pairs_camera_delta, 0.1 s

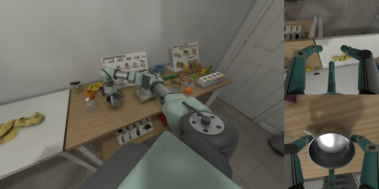R -220 40 746, 0 73 68, 95 22 -24, 110, tips 0 -62 147, 55 32 146, -55 32 146. L -472 247 265, -29 51 81, -57 58 -58, 56, tips 0 36 147, 31 -18 146, -31 -18 147. Base. Head -46 43. Camera 594, 0 -73 -69

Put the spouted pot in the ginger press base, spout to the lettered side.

R: position x=+0 y=+0 z=+0 grip=-5 thumb thumb_x=+0 thumb_y=+1 thumb_z=+1 index index_x=-9 index_y=-6 index_z=+1 middle middle_x=+9 middle_y=-6 middle_z=+1 | L: position x=+0 y=+0 z=+0 grip=-1 thumb thumb_x=+0 thumb_y=+0 thumb_z=+0 index index_x=+0 index_y=+0 index_z=+0 middle middle_x=+0 middle_y=+0 middle_z=+0
